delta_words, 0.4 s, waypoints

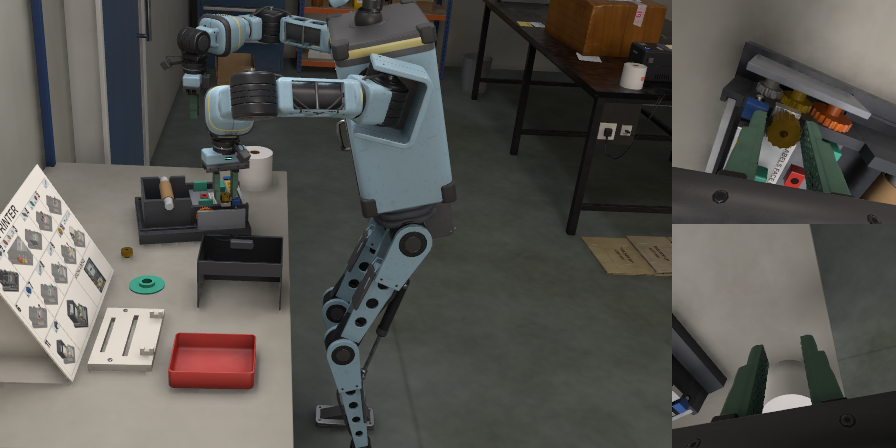R -355 758 2228, 0 100 0, 0 0 100, 30. L -222 848 1871, 0 100 0, -91 0 -42, 31. Base. Camera 959, 3 44 90, 100 -7 0

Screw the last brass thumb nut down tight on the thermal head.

R right 0 L up 10 ccw 1 open 4 B500500500
